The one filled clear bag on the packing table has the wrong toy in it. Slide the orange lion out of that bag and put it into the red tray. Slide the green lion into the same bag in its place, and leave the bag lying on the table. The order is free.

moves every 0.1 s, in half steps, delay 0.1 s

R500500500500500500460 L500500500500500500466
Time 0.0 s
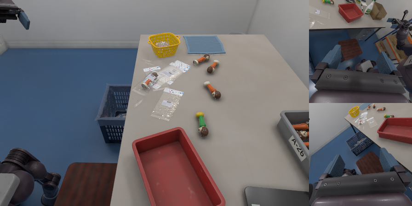C545 R419587287540535584585519451094e342618205 L379568421562544435445465424094e272583463

R511496513498502500460 L527506498506502493500
R531490534497504497460 L571514495514504483500
R546488549497506497465 L602520494517504477500
R550486552497506497500 L607520491518504475500
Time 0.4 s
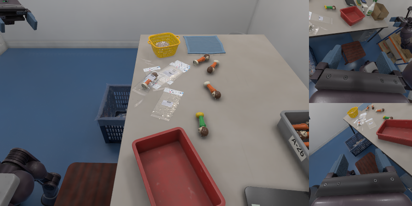C545 R423586292543536583584517449066e347618207 L389571421564543436441475423090e279583467

R544484549497506497500 L603518490520504474500
R545484547495506497500 L602518492520504474500
R546486549495506497500 L606520493520504476500e595484526
R546484549495508497500 L607520491520502474500
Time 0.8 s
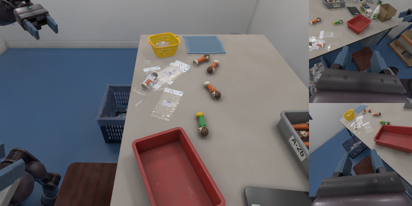C545 R433583302547537580582513445052e362617215 L412575419569540440435497424060e299583475

R544484549497508497500 L603518490520502474500
R544486549497506497500 L603516490518504473500
R546486549495506497500 L604516486518504475500
R547486547495506497500 L602514482520504476500
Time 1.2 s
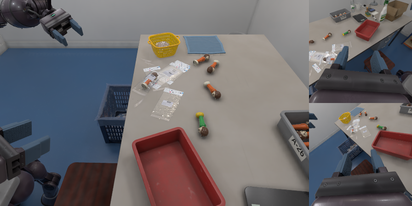C545 R443579313552539576580510440052e374615225 L434579417574535443435521427060e320581478

R544484549497506497500 L599510477519504482500
R544484549497506497500 L600508475514504491500
R545484547497508497500 L599506471507502504500
R545486547495508497500 L596506466504500517500
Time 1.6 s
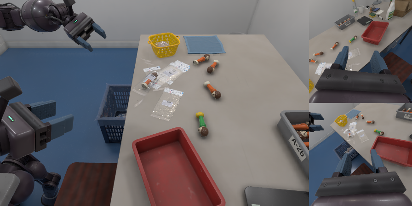C545 R453576324557540572577506436052e385611235 L456581412576534445435536433060e341582475

R544486549495506495500 L595504462501500525500
R546486549497506495500 L595502460500500527500e614500448
R547486547497506497500 L594502456500500527500e612498439
R544484549495506497500 L591498451500498527500e612490433
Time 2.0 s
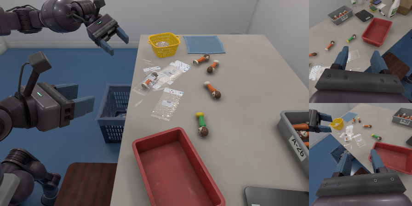C545 R463573334561540568574502432052e393606246 L477583404569547445430525433060e365582466

R531488536497506497500 L591496451502498527500
R513496515 L591496451502500529500
L592496449500500527500
L592496449500500527500
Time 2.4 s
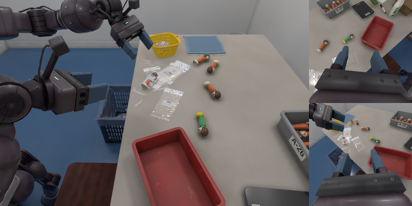C545 R469571341564541565571500430052e398602253 L497582394558560445426510433060e389578451

L566496462501500521500
R500500498 L529496480
hold
R500498502
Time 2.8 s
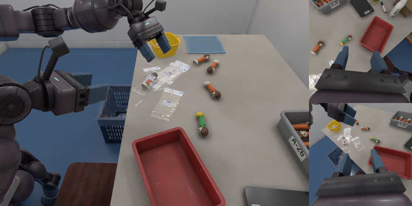C545 R469571340564541565572500430052e398602253 L508581388551567446426502433060e403572436

hold
hold
R500500500 L500502500
R500510500e500512500 L502512500500500502500
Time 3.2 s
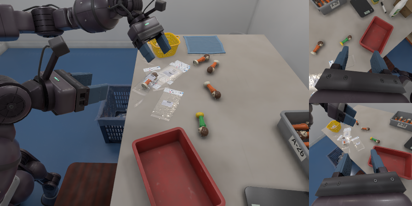C545 R469571340564541565572500430052e398602253 L508581388551567446426502433060e403572436

R502526498500500502500e507526497 L502528500e504520509
R504542499e513540495 L504544501500500502500e508534520
R506548501500500502500e520550494 L504550501500500502500e511544525
R502554500502500502500e522560495 L502554498500500502500e510550527
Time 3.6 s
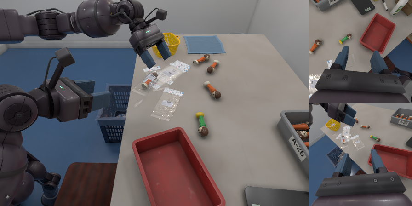C545 R470578340563542565572501430052e399607253 L508589388550568446426501433060e404576438

R502558500e520564494 L500562498e510554527
R502554500e521562497 L502556500500500502500e510552527
R502544502500500502500e525558499 L502544502e513548525
R500540500e526556502 L500538500e513546525
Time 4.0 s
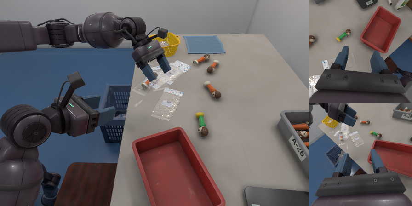C545 R470591340563542565571502430052e403621251 L509602388549568446426500433060e407588443

R500542500e524560501 L498544500e511550523
R500542500e524560501 L500542500e511548523
R500540500e526558502 L502540500e512546521
R500536500e528556504 L500536500e512544521
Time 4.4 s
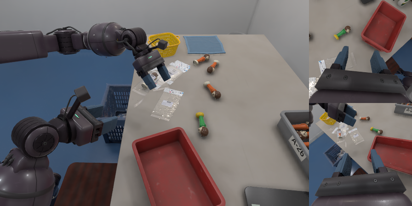C545 R470600340563543565571503430052e409634252 L508611388549568446426500433060e409598449

R500536500e525558506 L498538500e512546519
R500538500e525558506 L500538500e512544519
R498538502e525558506 L498538500e510544519
R500536502e527554508 L498534500e511544517
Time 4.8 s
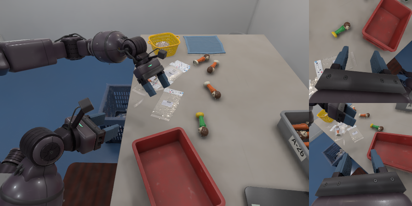C545 R470609340563543565571503430052e414646253 L508620388549568446426500433060e412608453

R498534502500498498500e525554508 L498532500e511542515
R498534500e523554507 L498534500e509542514
R498534500498500498500e523552509 L498532500500500498500e507542514
R498530500e523546509 L500526500e507538514
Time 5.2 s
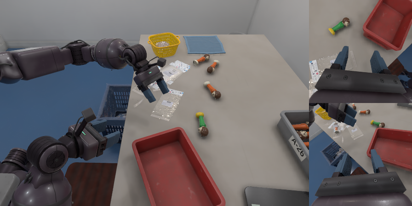C545 R470616340563542566572502430052e419658254 L508628388549568446426500433060e414617457

R498526500500500498500e523542507 L498522500498500498500e508534512
R498518500500500498500e526538510 L498516500498500498500e508532510
R498510502e521524509 Le506522508
R500500502500500498500 L500498500500500498500
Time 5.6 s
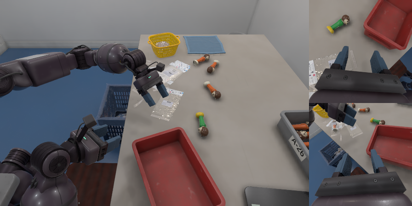C545 R469622340563541565572501430052e425668256 L508632388550567446426501433060e415625459

R498496500
hold
L502510500
R502504500
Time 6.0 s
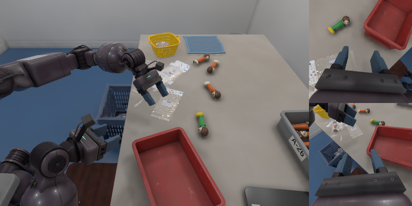C545 R469621340564541566572500430052e426668257 L508631388551567446426502433060e415626460

L507502497500502498496
L542516487505512497500
L579532475509522496500
L598538467512526494500
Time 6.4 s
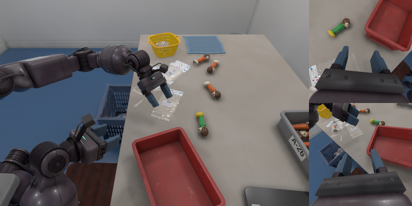C545 R469621340564541565572500430052e426668257 L514633386548567444422505438056e419627457

R500500500 L598536467512526494500
L596534466512528494500
L595534468512528494500
L586532472510522494500
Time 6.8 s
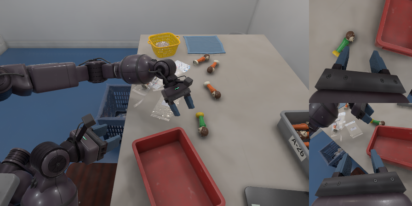C545 R469621340564541565572500430052e426668257 L535641379539571441411512456056e436630438

L573526476510518494500
L562524481510516494500
L537514490505510497500
hold
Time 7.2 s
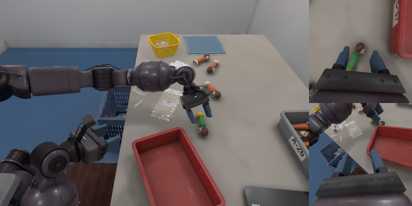C545 R469621340564541565572500430052e426668257 L549646374532573440406517470056e449625418

hold
hold
R500502500
L500502500
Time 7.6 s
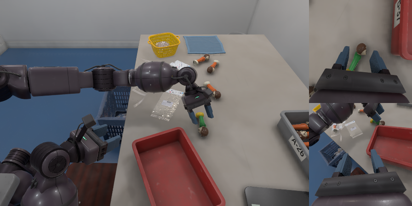C545 R469621340564541565572500430052e426669257 L550646374532573440406517470056e450624415

L500502500
hold
L500502502
hold
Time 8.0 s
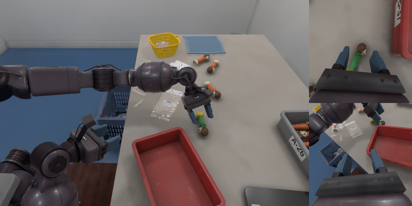C545 R469621340564541566572500430052e426669257 L550647375532573440406517470056e450624415

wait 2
L500504500
L502508502
L503512503
L503512503
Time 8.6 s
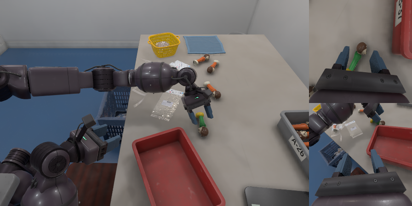C545 R469621340564541566572500430052e426669257 L550648375532573440406517470056e450624415

L502510500
L502510502
L503512503502500500500
L503512503
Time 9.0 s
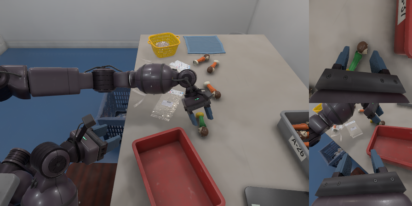C545 R469621340564541565572500430052e426669257 L550650375532573440406517470056e450625415

L502510500
L502512502
L502512502
L502512500
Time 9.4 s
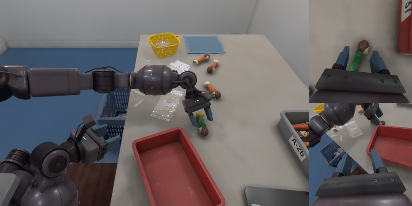C545 R469621340564541566572500430052e426669257 L551653376532573440406517470056e450625414

L502512500
L502512500
L502512500
L502510500
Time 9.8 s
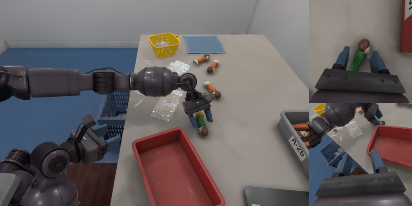C545 R469621340564541565572500430052e426669257 L551655376532573440406517470056e450626413

L502510500
L504512501
L502512500
L502510500
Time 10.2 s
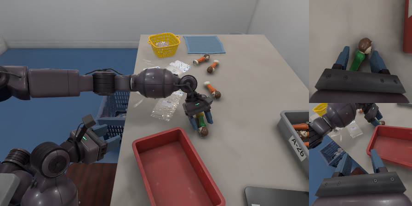C545 R469621340564541566572500430052e426669257 L552658376532573440406517471056e451626411

L502512502
L500500500
hold
hold
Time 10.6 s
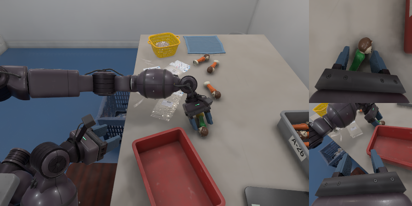C545 R469621340564541566572500430052e426669257 L552658376532573440406517470056e451626411

hold
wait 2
L500498500
L500498500500500498493
L500498500
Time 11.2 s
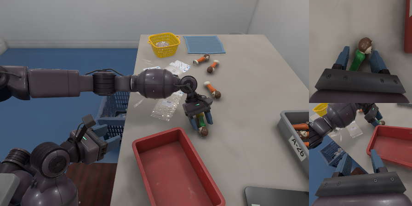C545 R469621340564541566572500430052e426669257 L552658376532573440406517470056e451626411

hold
hold
L500498500500500500493
L500500500500500500493
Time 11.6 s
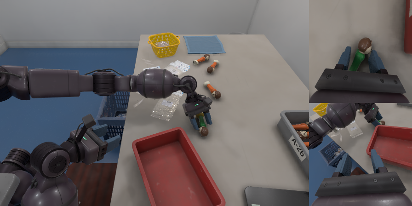C545 R469621340564541566572500430052e426669257 L552658376533573440406518470049e450627412

L500500500500500500493
L500500500500500500493
L500500500500500500493
L500500500500500500493
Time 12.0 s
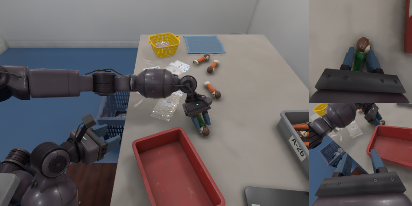C545 R469621340564541566572500430052e426669257 L552658376533573440406518470035e450627412

L500500500500500500493
L500500500500500500493
hold
L500500500500500500493
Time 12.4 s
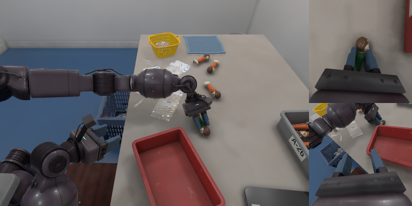C545 R469621340564541566572500430052e426669257 L552658376533573440406518470025e450627412

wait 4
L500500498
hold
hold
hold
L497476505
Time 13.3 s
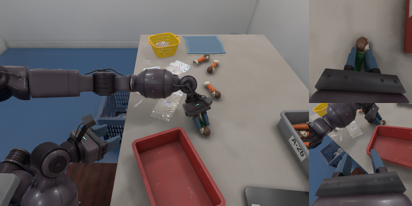C545 R469621340564541566572500430052e426669257 L552658376533573440406518470025e450627412

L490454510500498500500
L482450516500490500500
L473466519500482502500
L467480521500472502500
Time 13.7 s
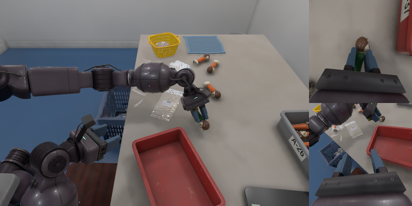C545 R469621340564541566572500430052e426669257 L549649378536574443408518466025e449626418

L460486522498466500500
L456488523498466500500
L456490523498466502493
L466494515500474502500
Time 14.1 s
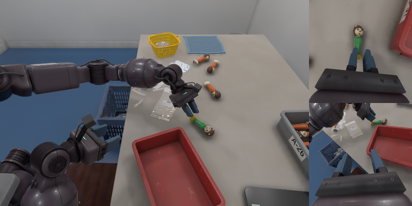C545 R469621340564541566572500430052e426669257 L540646383549573453419518444018e440629433

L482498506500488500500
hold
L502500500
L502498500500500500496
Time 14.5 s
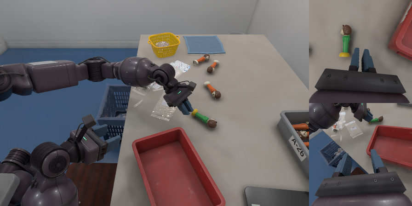C545 R469621340564541566572500430052e426669257 L537646385553573457424518437011e435629440

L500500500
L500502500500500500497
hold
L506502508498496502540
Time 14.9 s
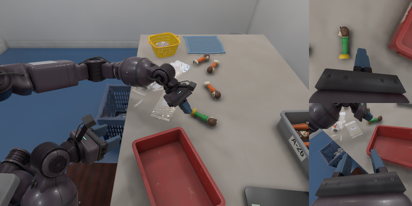C545 R469621340564541566572500430052e426669257 L537646385553573457424518437000e435629439

L520506519491490504540
L530508529486486507540
L534510532486484509540
L534510530486484509536
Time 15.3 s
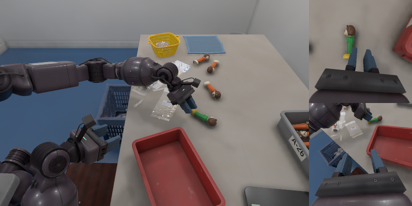C545 R469621340564541565572500430052e426669257 L542647389553572456429510430028e436629438

L534510530486482507500
L527508525488486506500
L512502511
L503500503
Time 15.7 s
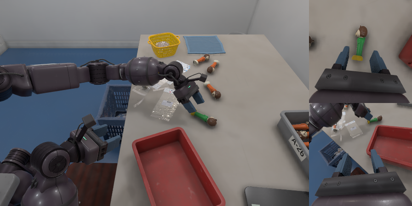C545 R469621340564541565572500430052e426669257 L548649395554571455437500423056e439629434

hold
hold
L500504500
L500506502
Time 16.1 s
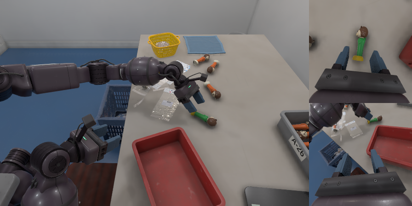C545 R469621340564541566572500430052e426669257 L548649395554571455437500423056e439629434

L500510502
L500512502
L500512500
L502512500
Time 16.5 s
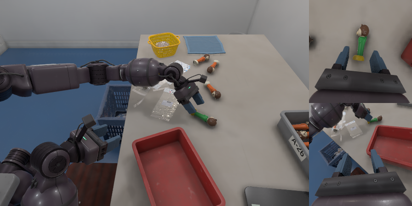C545 R469621340564541566572500430052e426669257 L548651395554571455437500423056e439630434

L502510502
L500512502
L500512500498500498500
L500512498
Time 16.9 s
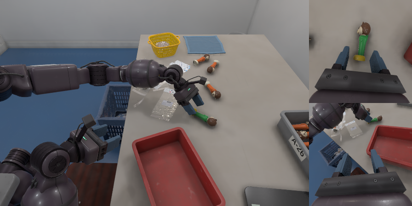C545 R469621340564541566572500430052e426669257 L548654395555571455437500423056e439631434

L500512500
L500512500
L500512500
L500512500
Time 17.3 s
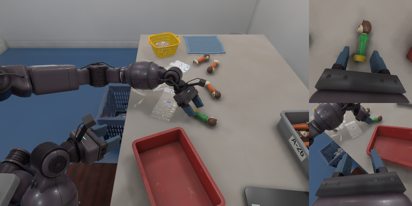C545 R469621340564541566572500430052e426669257 L548656395555570455437500423056e438633433

L500510500
L500510500
L500512500
L500512500
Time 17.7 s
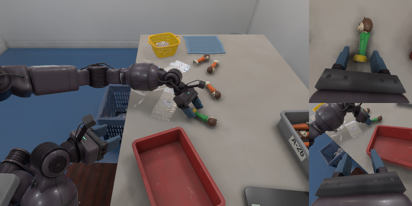C545 R469621340564541566572500430052e426669257 L548659395555570455437500423056e438634433

L500512500
L500512500
L500500500
hold
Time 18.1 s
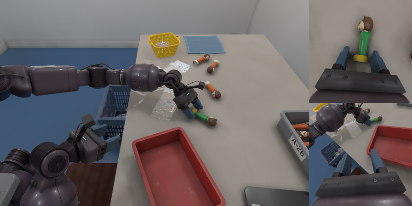C545 R469621340564541566572500430052e426669257 L548659395555570454437500423056e438634433

hold
hold
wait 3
L500498500502500500493
hold
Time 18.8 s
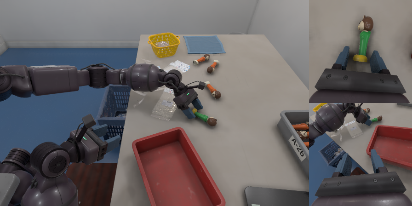C545 R469621340564541566572500430052e426669257 L548659395555570455437500423056e438634433

hold
hold
L500500500498500500493
L500500500498500500493
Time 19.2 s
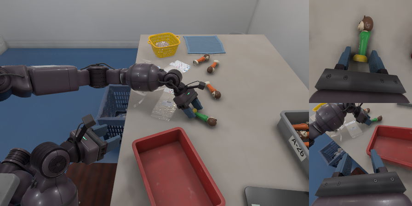C545 R469621340564541566572500430052e426669257 L548659395555571455437501423049e438634433

L500500500500500500493
L500500500500500500493
L500500500500500500493
L500500500500500500493
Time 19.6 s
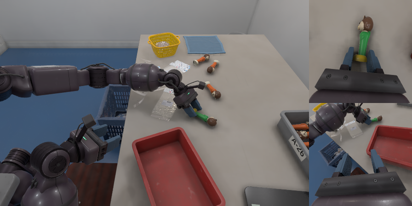C545 R469621340564541566572500430052e426669257 L548659395555570455437500423036e438634433

hold
L500500500500500500493
L500500500500500500504
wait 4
L498478500
L492458500
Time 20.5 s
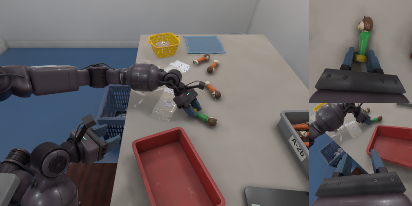C545 R469621340564541566572500430052e426669257 L548659395555570455437500423035e438634433

L474454496500494500500
L453468489500484500500
L432480483500476500500
L419484480500472502500
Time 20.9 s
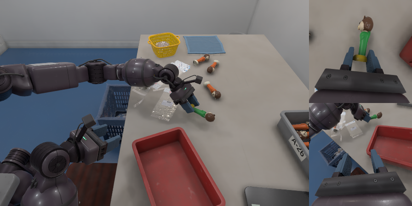C545 R469621340564541566572500430052e426669257 L543651394558570459441501419035e434631440

L413490478500468502500
L413494478500468502500
L415498479498472500500
L414502481498476500500
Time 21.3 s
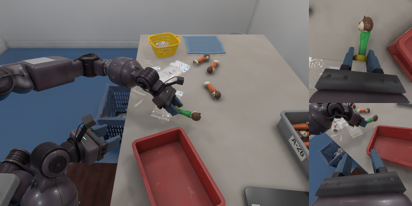C545 R469621340564541566572500430052e426669257 L525648390566571473461501408035e424630451

L416508481500480502500
L418510481500484502500
L418512481500484502500
L420514482500484502500
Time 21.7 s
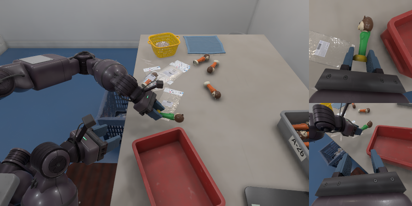C545 R469621340564541566572500430052e426669257 L506649385569570483476500403035e417631457

L428520484502486500500
L441524487502488500500
L465530492
L486536497
